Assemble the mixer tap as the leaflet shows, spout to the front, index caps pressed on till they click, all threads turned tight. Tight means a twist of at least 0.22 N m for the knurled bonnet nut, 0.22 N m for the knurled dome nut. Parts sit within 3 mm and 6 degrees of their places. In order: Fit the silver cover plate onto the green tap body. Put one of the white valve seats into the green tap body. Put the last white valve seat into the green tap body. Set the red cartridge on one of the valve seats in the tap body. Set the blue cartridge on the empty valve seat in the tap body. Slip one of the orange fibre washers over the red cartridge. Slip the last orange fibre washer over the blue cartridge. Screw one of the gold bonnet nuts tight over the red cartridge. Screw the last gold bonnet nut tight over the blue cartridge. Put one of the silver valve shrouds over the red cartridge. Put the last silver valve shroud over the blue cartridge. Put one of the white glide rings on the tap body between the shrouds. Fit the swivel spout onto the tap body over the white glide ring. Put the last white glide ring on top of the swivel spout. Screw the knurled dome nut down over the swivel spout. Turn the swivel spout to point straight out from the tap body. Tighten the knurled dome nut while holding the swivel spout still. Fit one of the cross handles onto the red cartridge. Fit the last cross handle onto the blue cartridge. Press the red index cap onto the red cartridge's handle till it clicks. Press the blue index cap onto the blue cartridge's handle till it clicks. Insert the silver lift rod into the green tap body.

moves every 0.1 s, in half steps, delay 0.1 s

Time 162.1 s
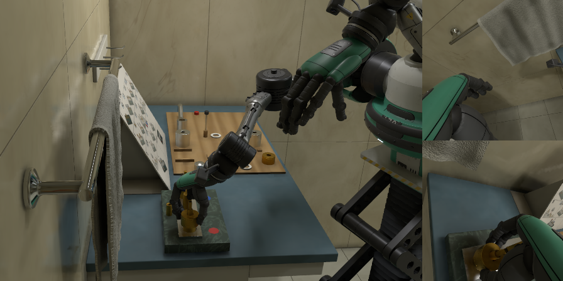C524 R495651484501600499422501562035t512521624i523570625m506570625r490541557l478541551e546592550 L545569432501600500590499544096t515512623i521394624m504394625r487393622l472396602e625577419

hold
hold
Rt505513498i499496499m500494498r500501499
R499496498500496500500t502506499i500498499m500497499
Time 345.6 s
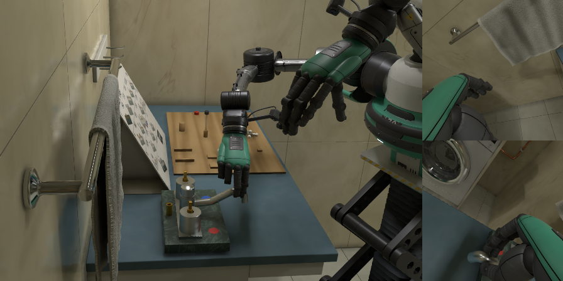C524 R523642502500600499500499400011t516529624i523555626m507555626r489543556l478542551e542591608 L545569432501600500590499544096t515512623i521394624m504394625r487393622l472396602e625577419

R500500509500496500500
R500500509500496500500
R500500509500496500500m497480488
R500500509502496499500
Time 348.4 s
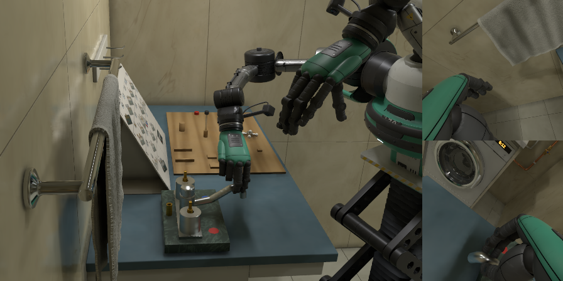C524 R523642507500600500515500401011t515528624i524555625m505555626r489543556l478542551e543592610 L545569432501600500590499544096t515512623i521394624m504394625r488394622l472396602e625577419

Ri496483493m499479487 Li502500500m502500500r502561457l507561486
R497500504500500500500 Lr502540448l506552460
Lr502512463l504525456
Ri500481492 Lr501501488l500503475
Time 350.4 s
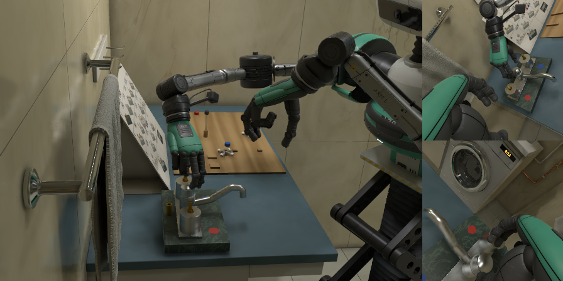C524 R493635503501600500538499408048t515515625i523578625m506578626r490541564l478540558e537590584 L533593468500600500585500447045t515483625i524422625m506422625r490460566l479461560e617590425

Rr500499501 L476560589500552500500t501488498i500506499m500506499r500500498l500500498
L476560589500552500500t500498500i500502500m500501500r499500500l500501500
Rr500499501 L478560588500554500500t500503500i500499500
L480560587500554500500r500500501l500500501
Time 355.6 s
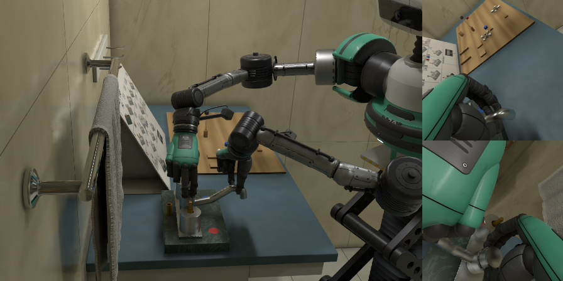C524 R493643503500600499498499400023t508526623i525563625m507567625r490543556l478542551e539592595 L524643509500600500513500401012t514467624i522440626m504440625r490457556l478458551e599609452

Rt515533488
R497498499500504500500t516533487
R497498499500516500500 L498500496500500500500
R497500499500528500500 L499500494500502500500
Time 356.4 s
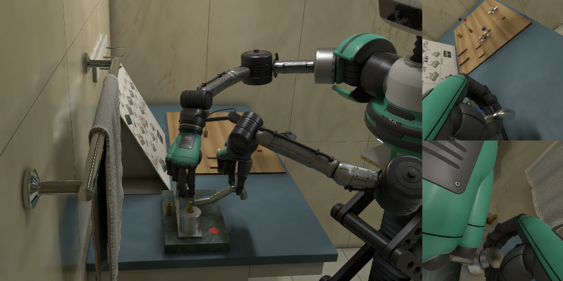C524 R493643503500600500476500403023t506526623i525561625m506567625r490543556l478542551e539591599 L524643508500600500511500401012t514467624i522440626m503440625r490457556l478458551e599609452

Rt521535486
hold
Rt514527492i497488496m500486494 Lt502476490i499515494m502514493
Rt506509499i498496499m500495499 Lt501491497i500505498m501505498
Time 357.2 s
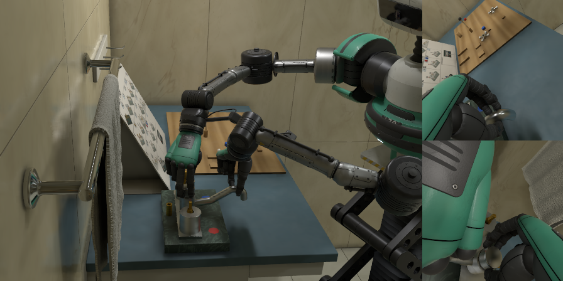C524 R493643503500600499474499403027t506524624i526563625m506568626r490543556l478542551e539590599 L524643507500600500511500401016t514470624i522438626m503438626r490457556l478458551e599609452

Rt502495500i500507500m500505500r500499501l500499501 Lt500505500i500494500m500495500r500501501l500501501
Rt505494500i499511499m500507499r500499502l500500503 Lt501508500i501492500m501492500r500500503l501503503
Rt506496501i498510500m500504500r500498506l500499504 Lt501506500m502494500r500502505l500501504
Rt505499501i498505500r500499504l501498506 Li501497500m503497500r500501503l500501503
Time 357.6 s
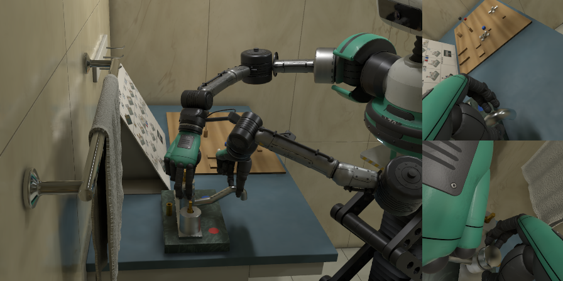C524 R492643503500600500474500403040t510518624i526573625m506575625r490542557l478542553e539590599 L524643507500600500511500401029t514475624i522432626m503431626r490458558l478460553e599609452

Rt503501500i499500500m501500500r500499506 Lr500503504l500500505
Rt502501500i499499500r500499505l500500502 Lr500502504
R500496500t501498500i499502500m500503500r500499503l500500502 L500496500t500502501i501498500m500498500l501500504
R500484500t501492500i500508500m500508500r500500502 L500482500r500500502
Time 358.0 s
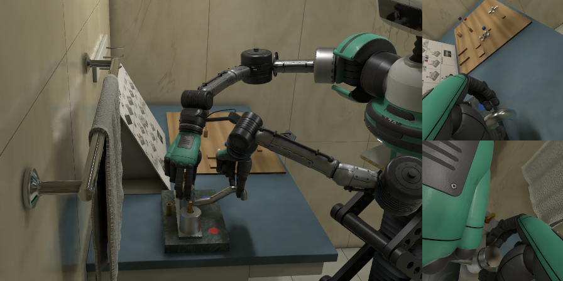C524 R492643503500600500474500403041t514519624i524575625m506575625r490540565l478540558e539590599 L524643507500600500511500401032t514477624i523430626m506430626r490461564l478461558e599609452

R500466500t501491500i500509500m500509500r500500501 L502464499t501501500
R503450501 L504444494r500499501
R503440501t500497500 L508432485t500501500i500499500m501499500r500499501
R500444500 L514428464500488500500t500507500i500493500m501493500
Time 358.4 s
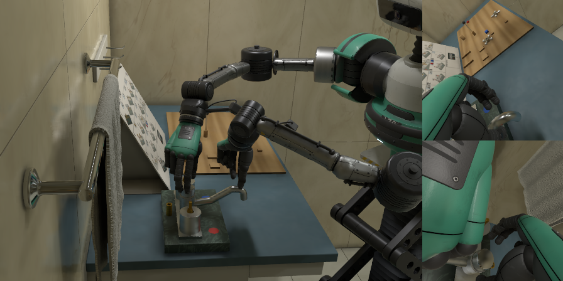C524 R492636503500600499474499403059t515510624i524584625m506584625r490540566l478540559e539588600 L524635507500600500511500401035t515479624i524428626m506428626r490460565l479461559e598606452

R500458500 L521432443500476500500t500512500i500488500m500488500
R499476498 L528438424500468500500t500515500i500485500m500485500e541486434
L531442416500466500500e547486431
L533446413500466500500e549488436
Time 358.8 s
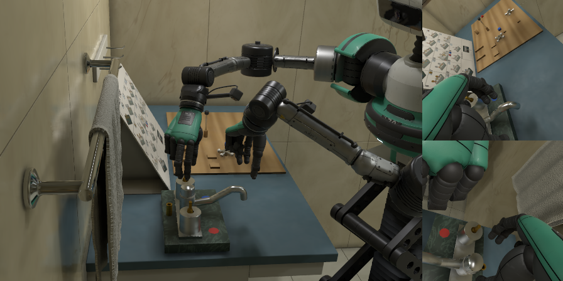C524 R492628503500600499474499403060t515509624i524584625m506584625r490540566l478540559e539585599 L529621494500600500528500404063t515492625i524414626m506414626r490460566l479461560e603603442

L534448415501468497500e548488443
Re500492500 L533444416501468497500
L534446415500468500500
L533444413500466500500
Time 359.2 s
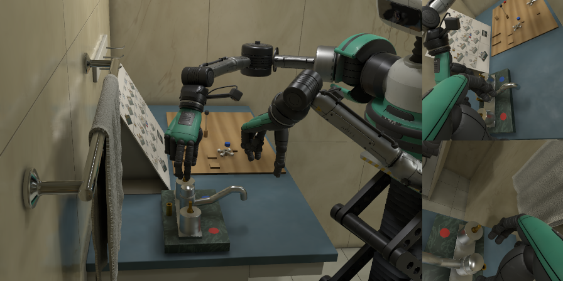C524 R492628503500600500474500403060t515509624i524584625m506584625r490540566l478540559e539585599 L535610476500600500550500414069t515496625i524411626m506411626r490460566l479461560e613600430

L533446413500466500500
L532444414499468498500
L533446416499468498500
L532450418500470500500
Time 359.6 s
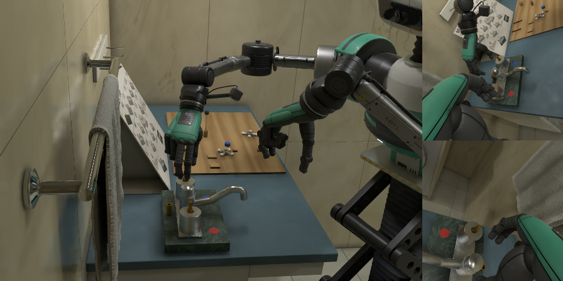C524 R492628503500600499474500403060t515509624i524584625m506584625r490540566l478540559e539584599 L542599458500600500570500428069t515496625i524411626m506411626r490460566l479461560e624596421

L529454426500472500500
L522464445500478500500
L514476464499486498500
L507488483499494498500
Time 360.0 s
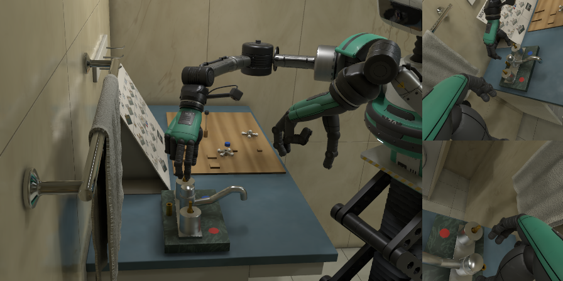C524 R492628503500600500474500403060t515509624i524584625m506584625r490540566l478540559e539584599 L547590444499600501582501442069t515496625i524411626m506411626r490460566l479461560e631592417

L502496495
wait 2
Rt500499500i500501500m500499500
Rt500495501i498507502m499489498
Rt500487501i495514501m499468479
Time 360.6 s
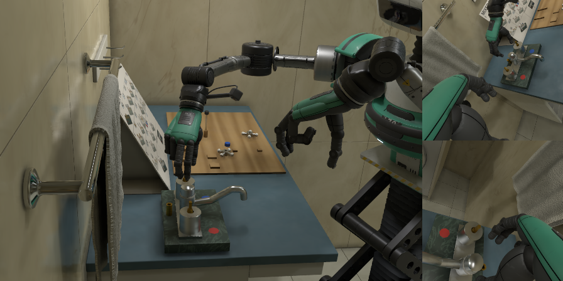C524 R492628503500600500474500403060t515509624i524584625m506584625r490540566l478540559e539584599 L548589442500600500582500443069t515496625i524411626m506411626r490460566l479461560e632591417

Rt500483499i494516499m499463461
Rt501485498i494513497m500476457
Rt500491498i498507498m500491473
Ri498503499m501497492
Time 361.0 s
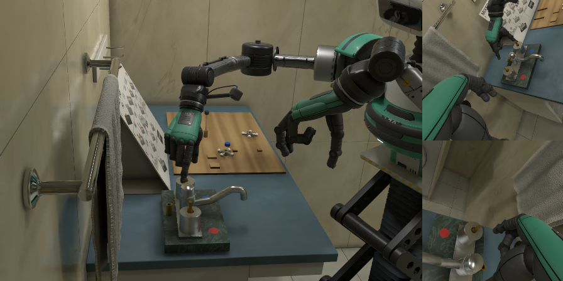C524 R492628503500600500474500403067t515492624i517603625m505545587r490540566l478540559e539584599 L548589443500600500582500443069t515496625i524411626m506411626r490460566l479461560e632591417

Rm501499496
hold
R503492505t500505501i499495501
R506482513t500511502i499489502
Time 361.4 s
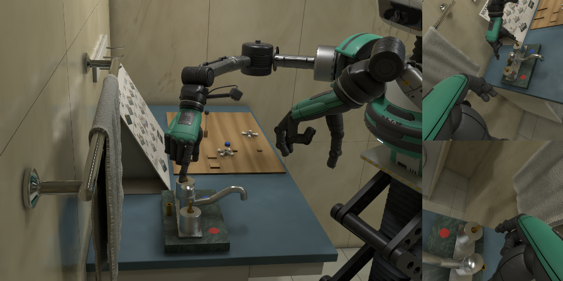C524 R492628503500600500474500403072t515488623i516606624m506543575r490540566l478540559e539584599 L548589443500600500582500443069t515496625i524411626m506411626r490460566l479461560e632591417

R512480534500496500500t500514501i500488501
R524488564500492500500t500512498i500493499
R532496589500488500500t500510492
R535498601502486499500t500511485i500494490
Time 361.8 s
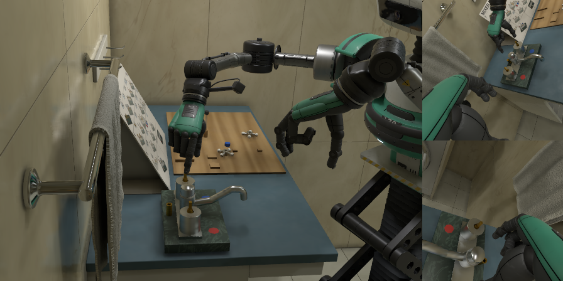C524 R495625510500600500477500403049t515503624i515590626m506543575r490540566l478540559e541584606 L548589442500600500582500443069t515496625i524411626m506411626r490460566l479461560e632591417

R537500604501486497500t501510485i501489482
R538500602501486497500t500505491i501490484
R537500604501486497500t500504495i500497492
R537498604499486498500t499501500i499500500l501499500
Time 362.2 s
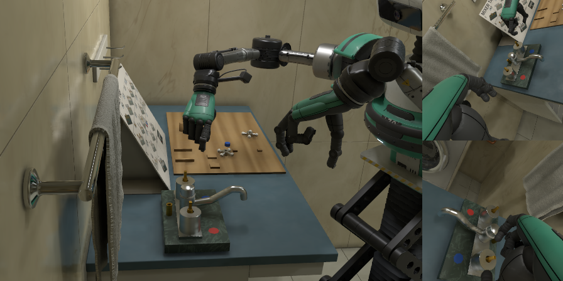C524 R502625531499600500486500401030t516515608i516578609m506543575r490540566l478540559e550584625 L548589443500600500582500443069t515496625i524411626m506411626r490460566l479461560e632591417

R537498604499486498500t500507499i500494499m500500498r500500498l501500499
R537500604501486497500t500501499i500498499m500500499r500500501l501500500
R536500603501486497500r500500501
R536500603501484497500i500502500m500500501
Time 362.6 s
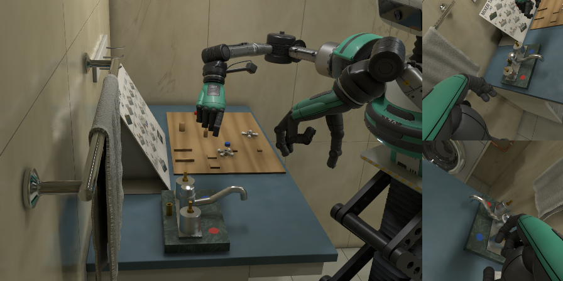C524 R510625552499600499496499400024t516520607i516575608m506543573r490540565l479539559e563583639 L548589443500600500582500443069t515496625i524411626m506411626r490460566l479461560e632591417

R537498604502484499500
R537498604502486499500
R537500604499486498500e573494536
R537500604499486498500e566498526
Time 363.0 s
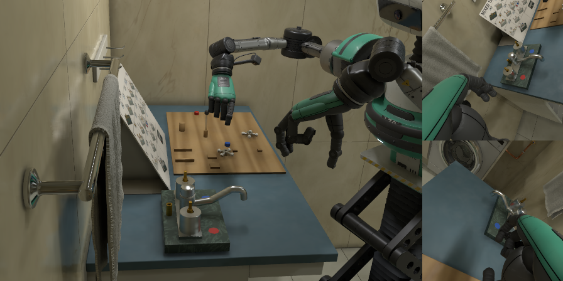C524 R517625574499600500506500400027t516518606i516576608m506543574r490540566l479539559e578580649 L548589443500600500582500443069t515496625i524411626m506411626r490460566l479461560e632591417

R536500603501486497500e564498522
R535500605501486497500 L500498500
R535498605501486497500
R537500604502486499500
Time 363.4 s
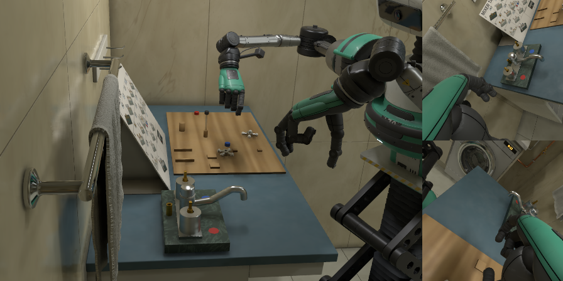C524 R525625595499600500516500401027t516518606i516576608m506543574r490540566l479539559e593579654 L548589443500600500582500443069t515496625i524411626m506411626r490460566l479461560e632591417

R536500603502486499500
R535500605499486498500
R535500605499486498500
R535500605502486499500e532502502
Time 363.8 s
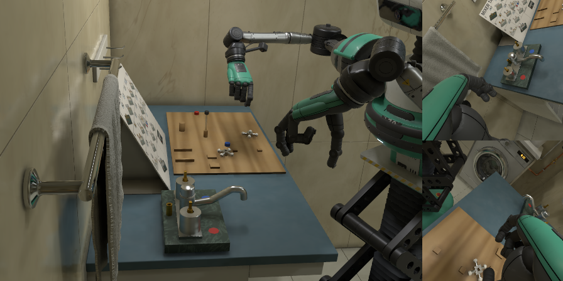C524 R532625617499600499526500403027t516518606i516576608m506543574r490540566l479539559e604578656 L548589443500600500582500443069t515496625i524411626m506411626r490460566l479461560e632591417

R536506603502484499500e525504501
R535516601502484499500
R529534588501486497500
R521556567501492497500
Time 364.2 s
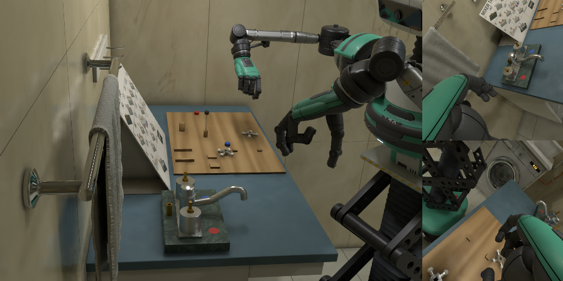C524 R540627638499600499536500407027t516518606i516576608m506543574r490540566l479539559e610578656 L548589443500600500582500443069t515496625i524411626m506411626r490460566l479461560e632591417

R514576542502496499500
R508586521
R503588507
R503586501
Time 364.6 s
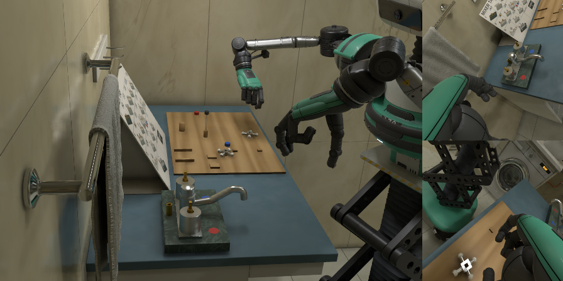C524 R543641648500600500539500408027t516518606i516576608m506543574r490540566l479539559e610579656 L548589443500600500582500443069t515496625i524411626m506411626r490460566l479461560e632591417

R503574501
R500554500
R500532500
hold
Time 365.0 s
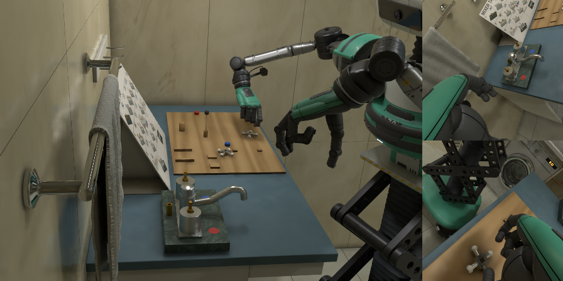C524 R543657648500600500539500408027t516518606i516576608m506543574r490540566l479539559e606581656 L548589443500600500582500443069t515496625i524411626m506411626r490460566l479461560e632591417

hold
R500498500
hold
R500506500
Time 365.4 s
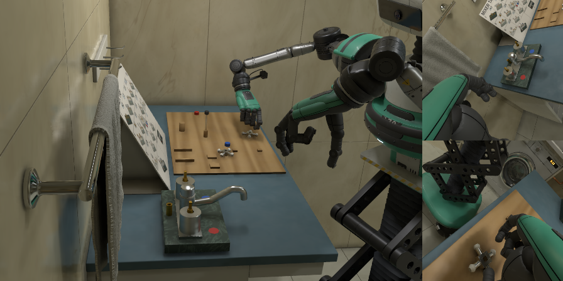C524 R543658648500600500539500408027t516518606i516576608m506543574r490540566l479539559e606581656 L548589443500600500582500443069t515496625i524411626m506411626r490460566l479461560e632591417

R498518501
R498528501
R498532501
R500530500
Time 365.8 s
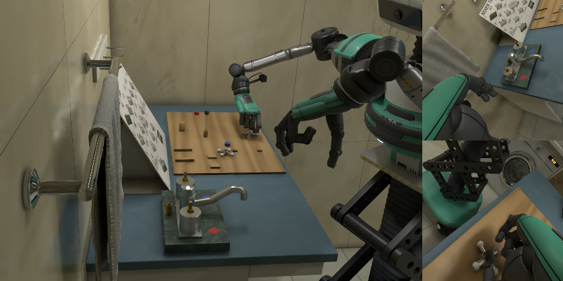C524 R543663648500600500539500408027t516518606i516576608m506543574r490540566l479539559e605581656 L548589443500600500582500443069t515496625i524411626m506411626r490460566l479461560e632591417

R500526500
R500518500
R500508500
hold
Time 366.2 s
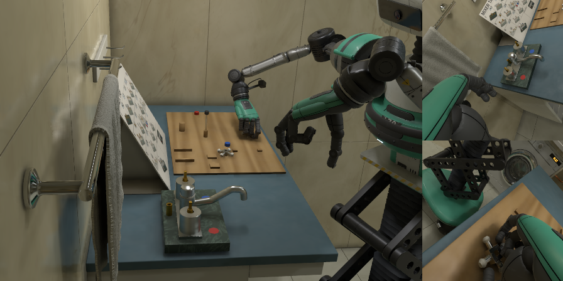C524 R543667648500600500539500408027t516518606i516576607m506543574r490540566l479539559e602582656 L548589443500600500582500443069t515496625i524411626m506411626r490460566l479461560e632591417

Rt501502500i500497500
Rt502508500i501492500
Rt501511500i501488500
Rt501510500i501488500
Ri500495500
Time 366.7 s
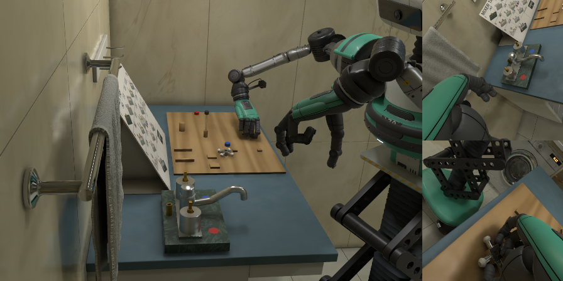C524 R543668648500600500539500408016t517525606i517569607m506543574r490540566l479539559e602582656 L548589443500600500582500443069t515496625i524411626m506411626r490460566l479461560e632591417

Rt499494499i500500499
Rt499497498i500498498m500500498r500500498l500500499
Rt500500498i501495497m500500497r500500497l500500497
Rt501505499i501494498m500500497r500500497
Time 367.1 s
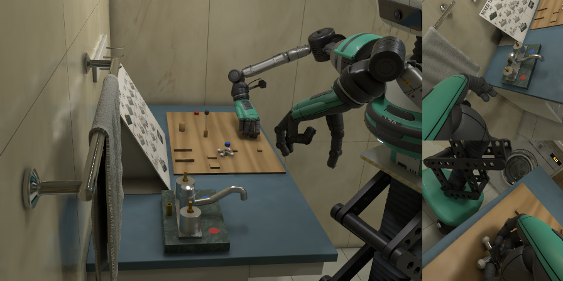C524 R543668648500600500539500408016t516523606i517566607m506543574r490540566l479539559e602582656 L548589443500600500582500443069t515496625i524411626m506411626r490460566l479461560e632591417

Rt501503500i501496500m500500497r500500497l501500497
Rt500501500i500498500m500500497r500500497
Rm500500497r500500497l500500498
Ri500497499m500500497r500501498l500501498
